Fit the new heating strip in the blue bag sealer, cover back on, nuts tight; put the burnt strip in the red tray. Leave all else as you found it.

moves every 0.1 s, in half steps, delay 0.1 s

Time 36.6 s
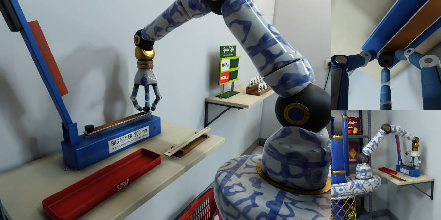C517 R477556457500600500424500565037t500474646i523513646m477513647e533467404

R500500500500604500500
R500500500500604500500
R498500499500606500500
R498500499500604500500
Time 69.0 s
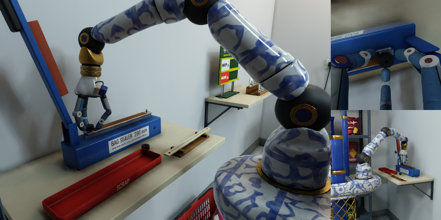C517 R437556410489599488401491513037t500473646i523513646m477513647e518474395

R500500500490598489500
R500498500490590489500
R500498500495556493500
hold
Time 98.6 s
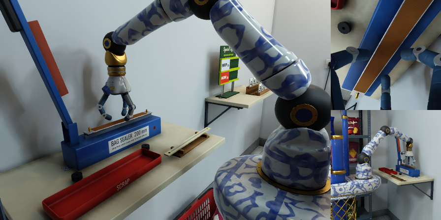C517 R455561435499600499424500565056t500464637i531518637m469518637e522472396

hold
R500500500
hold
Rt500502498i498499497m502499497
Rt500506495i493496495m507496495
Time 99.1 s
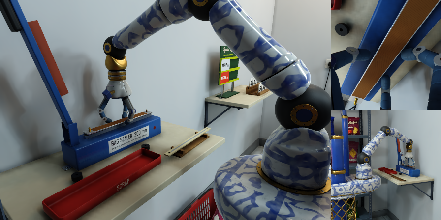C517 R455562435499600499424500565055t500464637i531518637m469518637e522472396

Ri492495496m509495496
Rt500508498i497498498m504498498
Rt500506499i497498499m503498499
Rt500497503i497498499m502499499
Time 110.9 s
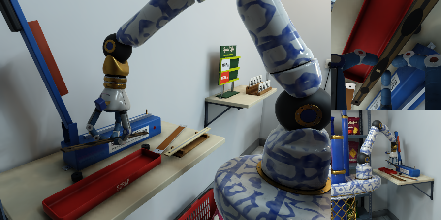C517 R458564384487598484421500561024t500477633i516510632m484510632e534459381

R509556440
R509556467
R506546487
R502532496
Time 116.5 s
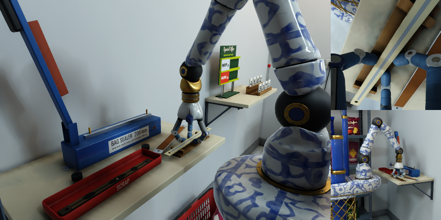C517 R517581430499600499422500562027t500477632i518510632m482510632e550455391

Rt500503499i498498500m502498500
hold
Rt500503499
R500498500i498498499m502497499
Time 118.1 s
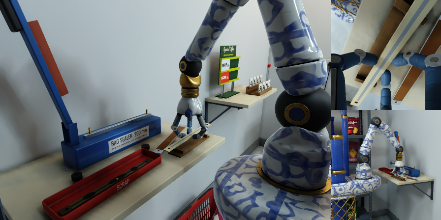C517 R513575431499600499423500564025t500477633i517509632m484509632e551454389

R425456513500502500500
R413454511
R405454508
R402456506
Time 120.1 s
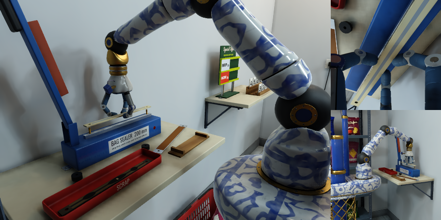C517 R456559435498600499425499566025t500477633i517509632m484509632e523470396

hold
hold
R500504500
R499508502
R500510500
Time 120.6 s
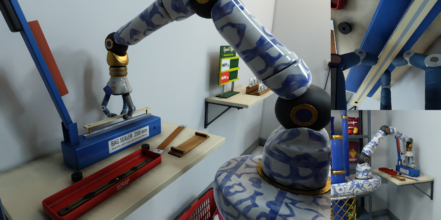C517 R456560435498600499425499566025t500477633i517509632m484509632e523471396

R502508501
hold
R500502500
hold
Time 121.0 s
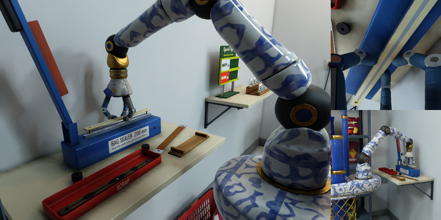C517 R456561435498600499425499566025t500477633i517509632m484509632e523471397

hold
R500506500
R500514500
R500518500
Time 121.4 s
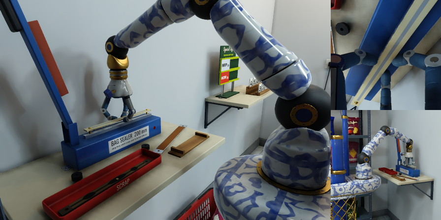C517 R456563435498600499425499566025t500477633i517509632m484509632e522471397

R500516500
hold
hold
hold
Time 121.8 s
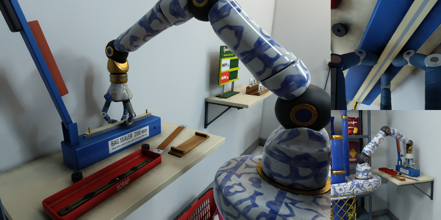C517 R456565435498600499425499566025t500477633i517509632m484509632e522472397

R500500500t500502499i500499499m500499499
Rt500500499i499500500m501500500
Rt500499500i501500500m499500500
Rt500498500i502501500m498501500
Rt500498500i503501500m497501500
Rt500497500i503502500m497502500
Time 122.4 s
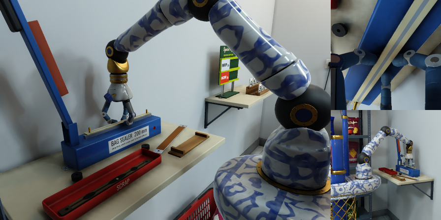C517 R456565435498600499425499566028t500475633i518510632m483510632e522472397

Rt500492500i508505500m491505500
R502496501t500490504i511506503m489506503
R502482501t500493503
R506468501
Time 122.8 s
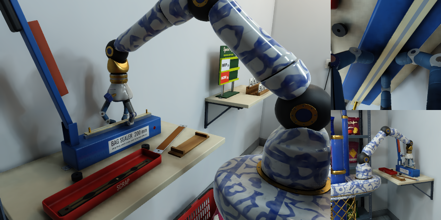C517 R456564435498600499425499566047t500466635i526515634m474515634e522471397

R532466502498498499500
R562472505498496499500t500501500
R584486509500494500500t500501499
R594500512501492498500t500500501
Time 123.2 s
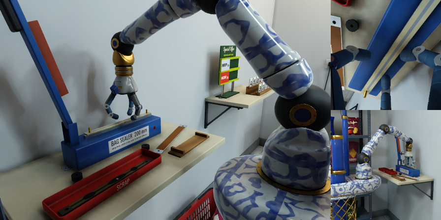C517 R465558436498600498423500564052t500466636i530517635m471517635e531464395

R595512515501492498500t500499500
R594518516501492498500
R591528519501490498500
R583538522501486498500
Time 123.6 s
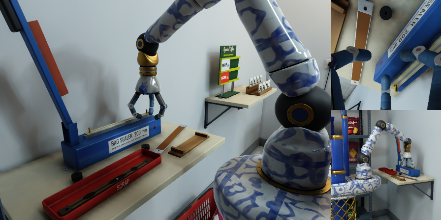C517 R488562440498600499419499558053t500465636i530517635m471517635e542459394

R567550526501480498500
R551556529501476498500
R531550524501478498500
R515536516500482500500
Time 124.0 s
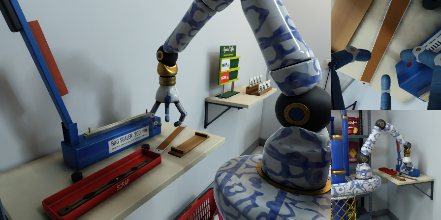C517 R500573445499600499410500545053t500465636i530517635m471517635e543460399

R505518507500490500500
hold
hold
hold
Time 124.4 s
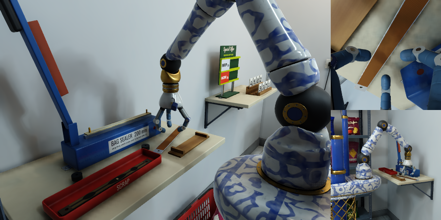C517 R501576446499600499409500540053t500465636i530517635m471517635e543461400

R499514502
R499528502
R499534502
R500532500
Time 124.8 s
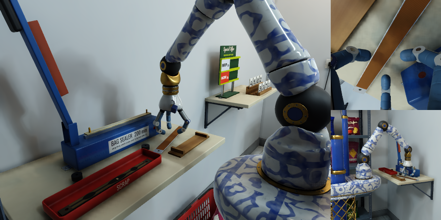C517 R500580446500600499409500541053t500465636i530517635m471517635e541463402

R498526499
R500518500
R500512500i500501501m499501501
Rt500500502
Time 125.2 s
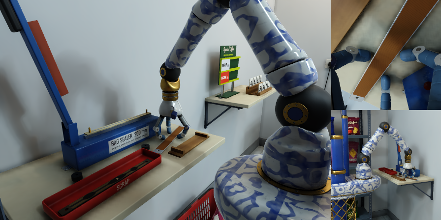C517 R500583446500600500409500541053t500465635i530517635m471517635e539464404

Rm499501502
hold
Rt500503500i497499498m503499499
Rt500506498i495498498m505497498
hold
Ri496498499
Rt500500501i496497500m504498500
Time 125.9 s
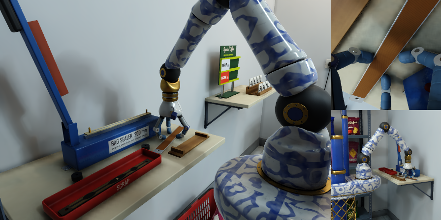C517 R500584447500600500409500541044t500470632i526515633m474515632e539464404

Rt500498502i498498499m503499499
Rt500500501i497498498m504498498
hold
Rt500503499i495497499m505496499
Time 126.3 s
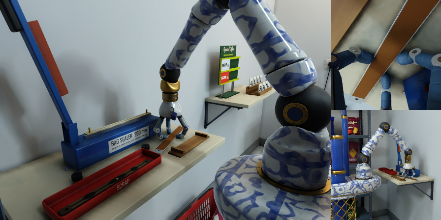C517 R500584447500600499409500541040t500470632i523514631m478514631e539464404

hold
hold
R501500498i499497500m501497500
R501496498
R500490500i500497499
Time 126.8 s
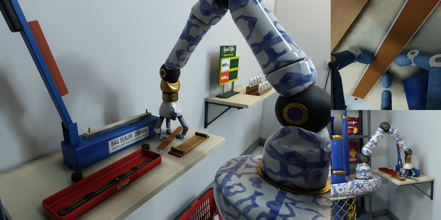C517 R500584446500600499409500541037t500470632i520513632m480513632e539464404

R500484500m500497499
R500482500i499498499m501498499
R500484500t500503499
R500490500
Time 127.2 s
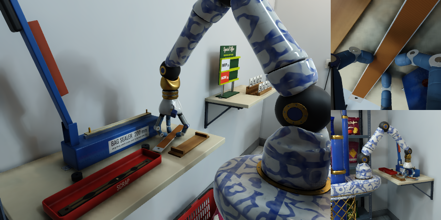C517 R500581446499600499409500541036t500470633i520513632m480513632e541463402

hold
hold
hold
R498486490500502500500
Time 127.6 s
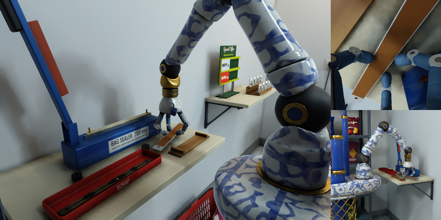C517 R500580446500600499409500541036t500470633i520513632m480513632e541463402

R494470480500506500500
R483450470500514500500
R471438464500518500500
R449438469500520500500
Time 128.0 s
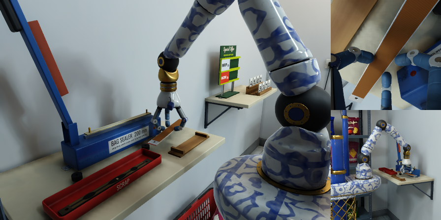C517 R497570440499600500413499549036t500470633i520513632m480513632e543459395

R432442476498518499500
R420448486498516499500
R415454492500514500500
R411462495500512500500
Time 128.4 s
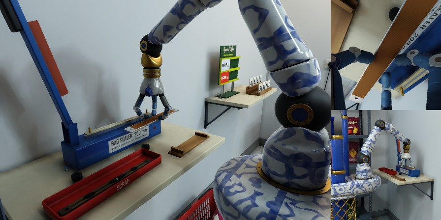C517 R477557437500600500420500560036t500470633i520513632m480513632e538460393

R410470497500510500500
R413484496499508502500
R419496494499508502500
R438504495
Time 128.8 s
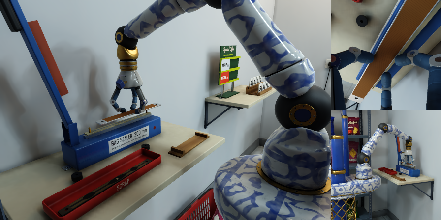C517 R461555436500600499424501565036t500470633i520513632m480513632e527467395

R460508496
R481506498
hold
hold
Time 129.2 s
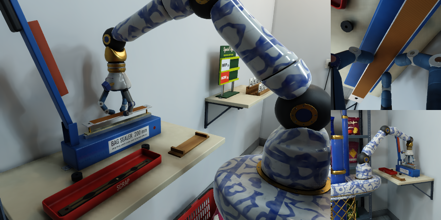C517 R455556435500600499424500565036t500470633i520513632m480513632e523471396

R500498500
hold
R500506500
R502514501
R502516501
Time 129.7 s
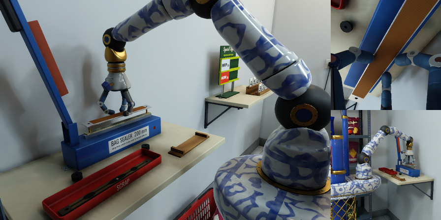C517 R455557435499600499424500565036t500470633i520513632m480513632e523471396

R502512501
R500506500
R500502500
hold
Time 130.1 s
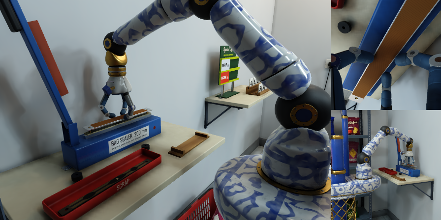C517 R455559435499600499424500565036t500470633i520513632m480513632e522471397

hold
R500506500
R500512500
R500514500
R500512500
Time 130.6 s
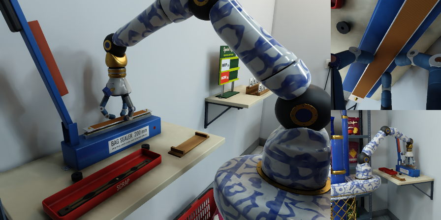C517 R455561435499600499424500565036t500470633i520513632m480513632e522472397

hold
hold
R500502500m500498500
Rt500501500i502500501m498500501
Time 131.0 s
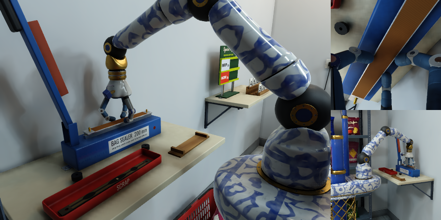C517 R455562435499600499424500565036t500470633i520513632m480513632e522472397

Rt500498501i506502502m494502502
Rt500497502i509504503m491504503
Rt500497501
Rt500497501
